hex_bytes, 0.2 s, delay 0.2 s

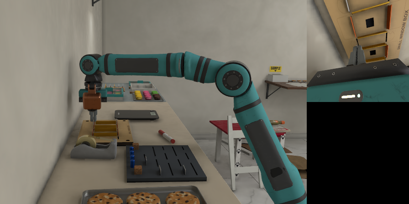R -239 337 1248, 0 100 0, 99 0 14, 2. Base. Camera 404, 1 20 98, 100 -3 0

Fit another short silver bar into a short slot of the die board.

7FD7FD847800800800FFF800800800
